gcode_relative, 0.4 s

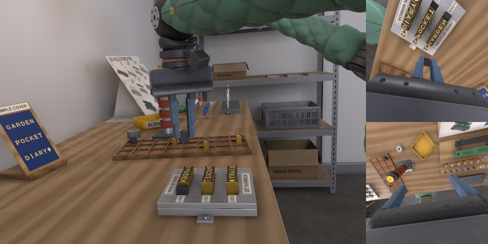R 766 -231 330, 0 0 -100, 0 -100 0, 110. L 674 283 99, 1 -1 -100, 96 28 0, 17. Camera 610 861 234, 11 -97 -20, -99 -10 -7

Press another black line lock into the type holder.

T1 G91 G1 X-0.3 Y0.2 Z0.2
T2 G91 G1 X-30.9 Y92.4 Z-9.8 A0.2 B0.1 C-11.3 S0.0
